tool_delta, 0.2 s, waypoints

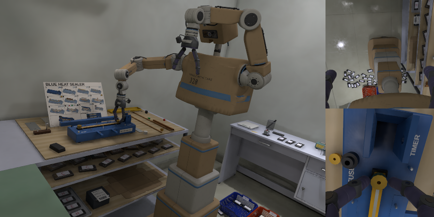R -225 503 1448, 0 100 0, 76 0 -65, 27, tips 0 -23 146, 0 21 146. L 120 76 1079, 0 100 0, -69 0 73, 126, tips 0 75 146, 0 -74 147. Base. Camera 600, 4 25 97, 99 -15 0

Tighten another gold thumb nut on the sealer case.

R500499500500500421503t500500500i500502500 L500500500500500500500 B500500500
